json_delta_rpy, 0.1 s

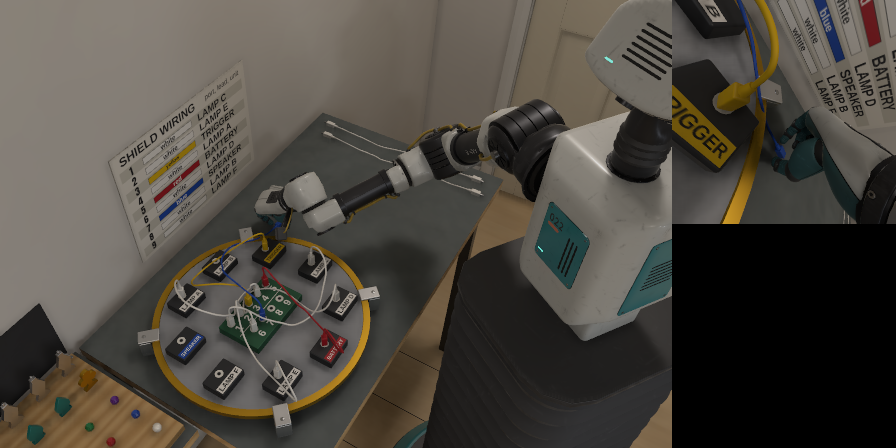R 308 -620 19, -23 -22 -95, 69 -73 0, 13, tips 15 27 124, 15 66 126, 7 43 74, -10 40 66, -21 39 60. Base. Camera 609 419 1142, -28 -63 -72, -92 40 0

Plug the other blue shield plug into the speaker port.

{"arm": {"grip": 0.06}}
